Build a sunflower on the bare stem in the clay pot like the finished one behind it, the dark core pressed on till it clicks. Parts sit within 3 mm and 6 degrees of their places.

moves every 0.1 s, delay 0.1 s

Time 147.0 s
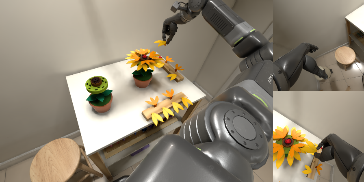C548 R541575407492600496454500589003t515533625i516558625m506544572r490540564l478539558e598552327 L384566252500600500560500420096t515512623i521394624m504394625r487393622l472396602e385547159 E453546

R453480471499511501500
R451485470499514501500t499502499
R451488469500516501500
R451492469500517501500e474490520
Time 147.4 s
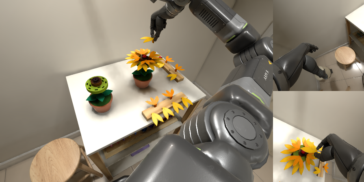C548 R522567395491600497467500594003t515533625i516558626m506544572r490540564l478539558e594550332 L384566252500600500560500420096t515512623i521394624m504394625r487393622l472396602e386547159 E453546

R450495469500518501500t500502500e470486522 Le500498499
R450499469499519501500t501502500e462485524
R451502469500519501500e457484524
R451506469500518501500e453485523
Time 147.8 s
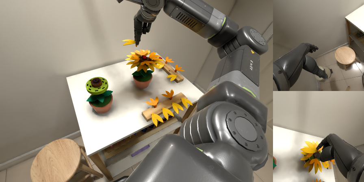C548 R502566383489599499491500600003t514533625i516558626m506544572r490540564l478539558e581546342 L384567252500600500560500420096t515512623i521394624m504394625r487393622l472396602e385548160 E453546

R451507469500518502500e447485521
R451511469500518501500e441487519
R452514469500518501500e439485514
R453518470500518501500e438481508
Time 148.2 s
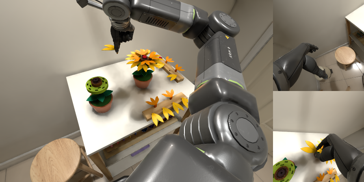C548 R482569371488599503517499599003t515533625i516558626m506544572r490540564l478539558e560540350 L384566252500600500560500420096t515512623i521394624m504394625r487393622l472396602e386547160 E453546

R456521471500518501500e439475501
R461523475500517501500e443473495
R467524478500516501500e451476492
R476523484500513501500t500502499e459483491
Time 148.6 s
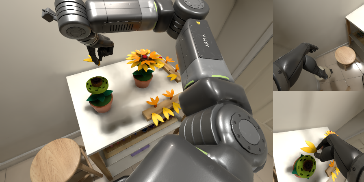C548 R465577359489599506540499592003t515533625i516558626m506544572r490540564l478539558e536530352 L385566252500600500560500420096t515512623i521394624m504394625r487393622l472396602e386547160 E453546

R484521489500510501500e469489492
R490518493500507501500e480492494
R495515495500505501500e486497496
R498512498500504501500
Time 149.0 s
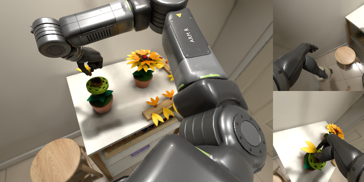C548 R456586354489599508554499584003t515533624i516558626m506544572r490540564l478539558e522525348 L384567252500600500560500420096t515512623i521394624m504394625r487393622l472396602e386547160 E453546

R500509499500504501500
R501505500
R501501499500501500500
hold
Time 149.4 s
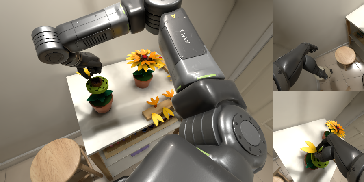C548 R455590354488599509558499581003t515533624i516558626m506544572r490540564l478539558e520526348 L384566252500600500560500420096t515512623i521394624m504394625r487393622l472396602e386547160 E453546

hold
R501499500
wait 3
R502499500
R503499500
R503499500
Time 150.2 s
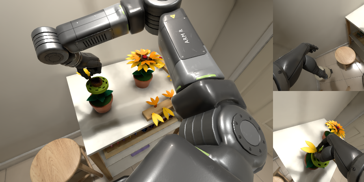C548 R455591354489599509558499581002t515533624i516558626m506544572r490540564l478539558e520526348 L384566252500600500560500420096t515512623i521394624m504394625r487393622l472396602e386547160 E453546

hold
R502499500
hold
hold
R501500500503501501500
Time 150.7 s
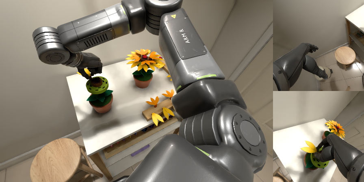C548 R456590354489599509558499581002t515533624i516558626m506544572r490540564l478539558e520526348 L384566252500600500560500420096t515512623i521394624m504394625r487393622l472396602e386547160 E453546

R501500500506503502500
R502501499
R502502499
R502503500
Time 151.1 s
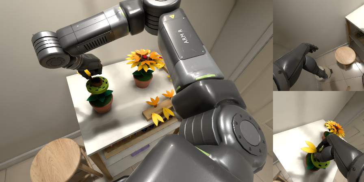C548 R456591354487598514560496580002t515533624i516558626m506544572r490540564l478539558e519526348 L384566252500600500560500420096t515512623i521394624m504394625r487393622l472396602e386547160 E453546

R501503500
R501503500
R501504500
R501503500
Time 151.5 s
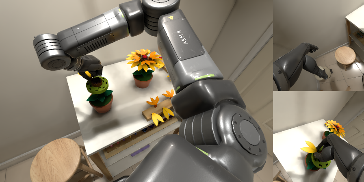C548 R456593354488598514560496580002t515533624i516558626m506544572r490540564l478539558e519527348 L384566252500600500560500420096t515512623i521394624m504394625r487393622l472396602e386547160 E453546

hold
Rt500501500i500499500
Rt500499500i500501500
Rt500498500i500501500
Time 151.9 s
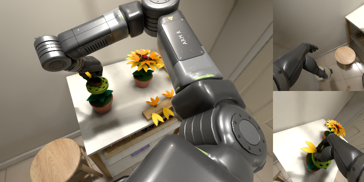C548 R456593354488598514560496580003t515533624i516558626m506544572r490540564l478539558e519528348 L384566252500600500560500420096t515512623i521394624m504394625r487393622l472396602e386547160 E453546

Rt500498500i500502500
Rt500498500i500502500
Rt500499500i499504500m500500501r500500501
Rl500500501
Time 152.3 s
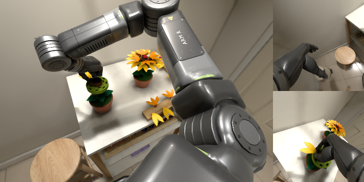C548 R456593354487598514560496580006t515531624i516560626m506544572r490540564l478539558e519528348 L384566252500600500560500420096t515512623i521394624m504394625r487393622l472396602e386547160 E453546

Rm500500502r500500502
Ri500501500
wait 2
R501497499
R501493499
R501490499
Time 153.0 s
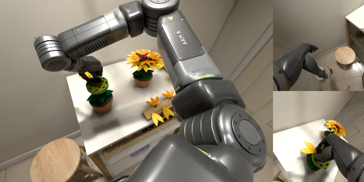C548 R456593354487598514560496580007t515531624i515563626m506544574r490540566l478539559e519528348 L384566252500600500560500420096t515512623i521394624m504394625r487393622l472396602e386547160 E453546

R502488500500499500500t500497500i499503500
R503487500500493499500t500496500i499504500
R505485499500487499500i500504500
R507485497499483499500i500502500
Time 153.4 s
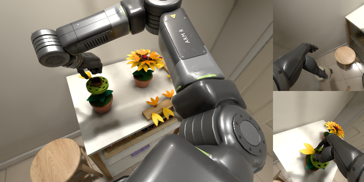C548 R456589354487598514558496582011t515529624i515565626m506544574r490540566l478539559e520526348 L384566252500600500560500420096t515512623i521394624m504394625r487393622l472396602e386547160 E453546

R508485497499482500500e525491501
R509486496499481499500
R509486496500481499500
R509486496500482499500
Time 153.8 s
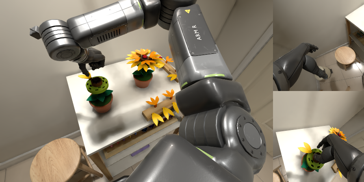C548 R459583352486599509536496593013t515527624i515566626m506544574r490540566l478539559e530522348 L385566252500600500560500420096t515512623i521394624m504394625r487393622l472396602e386547160 E453546

R510487496499482499500
R510489496499482499500
R511490495500482499500
R511495495500482499500
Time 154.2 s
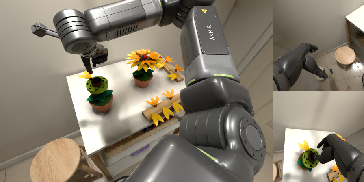C548 R462578351485599505510496599013t515527624i515566626m506544574r490540566l478539559e541522349 L385566252500600500560500420096t515512623i521394624m504394625r487393622l472396602e386547160 E453546

R509501496500483499500e526505500
R505503498499489500500
R502501499
hold
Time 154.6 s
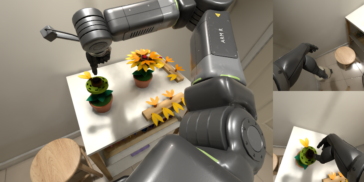C548 R465578349486599502488497599013t515527624i515566626m506544574r490540566l478539559e550525349 L384566252500600500560500420096t515512623i521394624m504394625r487393622l472396602e386547160 E453546

hold
hold
hold
B500499499
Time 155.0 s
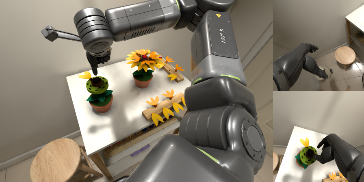C548 R465578349486599501488497599013t515527624i515566626m506544574r490540566l478539559e550525349 L384566252500600500560500420096t515512623i521394624m504394625r487393622l472396602e386547160 E453546

B499493493
B498481481
B496466468
B493454457
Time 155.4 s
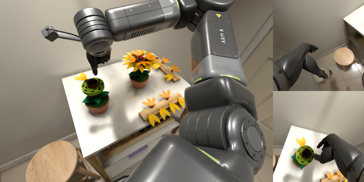C548 R466578350486599502488497599013t515527624i515566626m506544574r490540566l478539559e549525350 L385567252501600501560500420096t515512623i521394624m504394625r487393622l472396602e387547159 E453546

B491446449
B491442444
R500498497501500500500 B491441443
R499498497 B491445447
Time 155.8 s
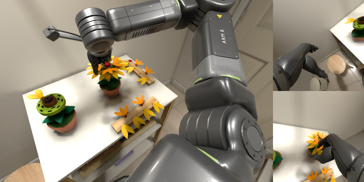C548 R466578349485599501488497599013t515527624i515566626m506544574r490540566l478539559e546525347 L385566252500600500560500420096t515512623i521394624m504394625r487393622l472396602e384547155 E453546

B492452454
B494462463
B497475475
B499489489
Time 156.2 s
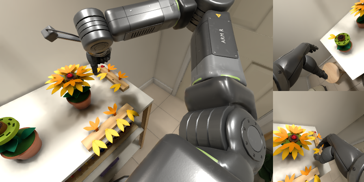C549 R465578349485599501488497599013t515527624i515566626m506544574r490540566l478539559e546525347 L384566251500600500560500420096t515512623i521394624m504394625r487393622l472396602e384547156 E453546

hold
hold
hold
R503500502
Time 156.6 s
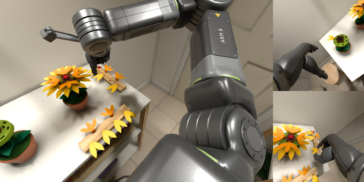C548 R465578349486599502488496599013t515527624i515566626m506544574r490540566l478539559e550524350 L384567251500600500560500420096t515512623i521394624m504394625r487393622l472396602e387548160 E453546

hold
hold
hold
hold
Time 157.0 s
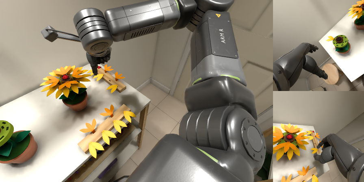C548 R465578349486599502488497599013t515527624i515566626m506544574r490540566l478539559e550525349 L384566252500600500560500420096t515512623i521394624m504394625r487393622l472396602e386547159 E453546

E501500
E515501
E542503
E577505
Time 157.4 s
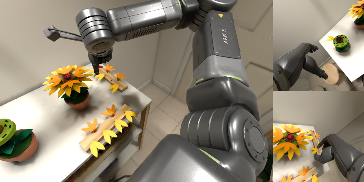C549 R468578350486599502491497600013t515527624i515566626m506544574r490540566l478539559e553525348 L385566255500600500557500418096t515512623i521394624m504394625r487393622l472396602e384547163 E455546

E608507
E629508
E634508
E624508
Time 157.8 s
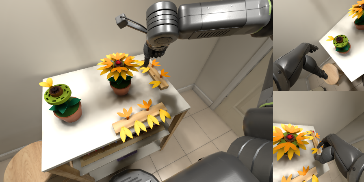C551 R523577353488599508535497594013t515527624i515566626m506544574r490540566l478539559e598524314 L407566303500600500517500401096t515512623i521394624m504394625r487393622l472396602e366547220 E480548

E598506
E562504
hold
hold
